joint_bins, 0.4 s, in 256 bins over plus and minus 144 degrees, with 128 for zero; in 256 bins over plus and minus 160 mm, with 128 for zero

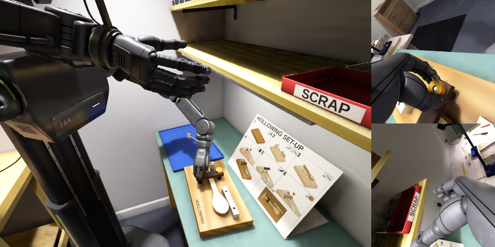R joints 143 40 -120 134 -134 69 22, 515 -80 645, 74 65 -16, 59 -75 -30, 81, tips 13 -10 103, 18 89 104, 3 90 105, -11 90 102, -24 88 86. L joints 32 51 -65 88 94 -50 -74, 415 208 99, 0 1 -100, -3 100 1, 26, tips 15 -20 105, 20 -57 106, 6 -61 106, -9 -35 47, -18 -35 43. Torso joints 920. Base. Camera 620 -371 703, -34 80 -49, 93 35 -8

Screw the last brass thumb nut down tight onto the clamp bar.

128 128 128 128 128 128 128 255 128 128 128 128 128 128 128 128 128 128 128 128 128 128 128 106 123 149 140 75 128 194 96 128 129 128 128 127 128 128 128 128 128 128 128 128 128 128 128 128 128 128
